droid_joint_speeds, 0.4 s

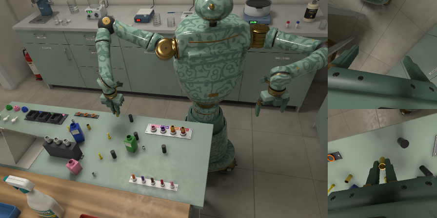R joints 47 126 -77 123 114 -59 34, 192 -553 89, -1 -1 -100, 36 93 -1, 15. L joints 97 51 -91 124 123 -108 108, 399 198 132, 0 0 -100, 0 100 0, 110. Torso joints 322. Base. Camera 1125 -323 952, -72 2 -69, 12 99 -9

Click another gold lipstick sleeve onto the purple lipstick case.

[-0.27, -0.25, 0.62, 0.48, -0.23, -0.25, 1.06, 0.93, 0.00, 0.00, 0.00, 0.00, 0.00, 0.00, 0.00, 0.00, -0.001, 0.000, 0.000, 0.000]
